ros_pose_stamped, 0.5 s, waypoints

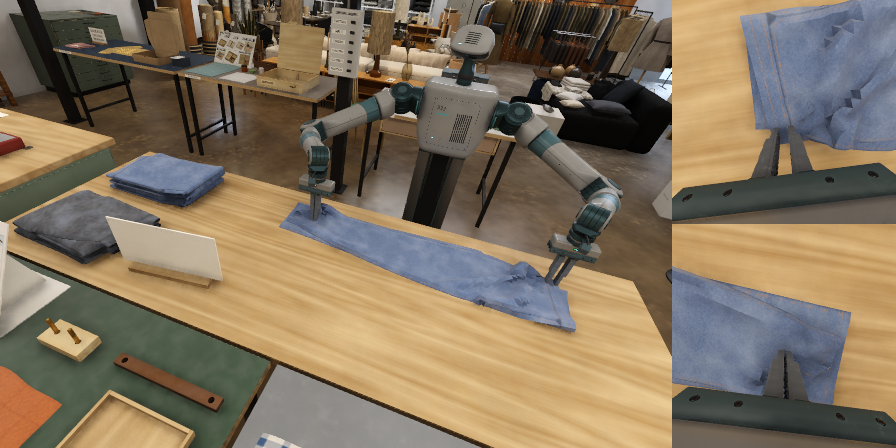R 629 -413 845, 5 0 -100, 1 -100 0, 3. L 603 463 846, 5 0 -100, 0 -100 0, 16. Base. Camera 1602 -24 1617, -76 -23 -61, -35 93 8
right_pose: {position: {x: 0.6290, y: -0.4132, z: 0.8448}, orientation: {x: -1.000, y: -0.003, z: -0.027, w: 0.000}}
right_gripper: {position: 0.0030}
left_pose: {position: {x: 0.6033, y: 0.4629, z: 0.8457}, orientation: {x: 1.000, y: -0.002, z: 0.026, w: 0.001}}
left_gripper: {position: 0.0160}
base: {forward: 0.0000, left: 0.0000, turn_left: 0.000}

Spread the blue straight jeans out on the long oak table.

right_pose: {position: {x: 0.6284, y: -0.4125, z: 0.8439}, orientation: {x: -1.000, y: -0.003, z: -0.029, w: -0.001}}
right_gripper: {position: 0.0020}
left_pose: {position: {x: 0.6037, y: 0.4630, z: 0.8452}, orientation: {x: 1.000, y: -0.001, z: 0.028, w: 0.002}}
left_gripper: {position: 0.0010}
base: {forward: -0.0001, left: 0.0000, turn_left: 0.000}
